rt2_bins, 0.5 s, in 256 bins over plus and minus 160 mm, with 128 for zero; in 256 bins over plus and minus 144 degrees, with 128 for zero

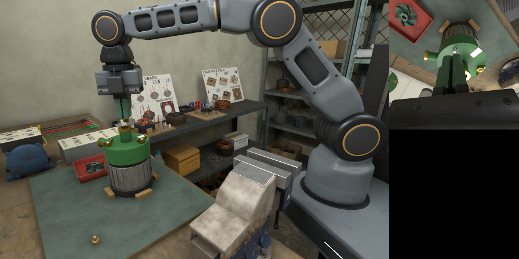R 563 -186 1116, 0 0 -100, -97 25 0, 2. Base. Camera 546 368 1259, -26 -90 -34, -96 29 -2

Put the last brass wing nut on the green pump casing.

0 130 126 127 128 128 128 247 128 128 128
